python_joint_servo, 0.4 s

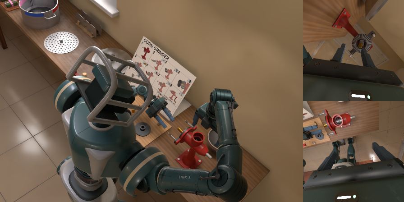R joints -15 133 42 115 136 -89 46, 340 -241 1208, 0 0 -100, 0 -100 0, 110. L joints 23 29 -35 101 98 -59 57, 421 2 938, 2 -95 -30, 51 -25 82, 48. Torso joints 425. Base. Camera -320 -521 2154, 48 43 -76, 74 -66 10
right.servo_j([-0.260, 2.320, 0.727, 2.004, 2.366, -1.546, 0.803])
right.gripper.move(0.110)
left.servo_j([0.400, 0.505, -0.613, 1.762, 1.713, -1.037, 0.988])
left.gripper.move(0.048)
torso.move(0.425)
base.move(0.000, 0.000, 0.000)

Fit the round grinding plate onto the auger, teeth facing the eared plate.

left.servo_j([0.512, 0.631, -0.711, 1.892, 1.498, -1.138, 1.263])
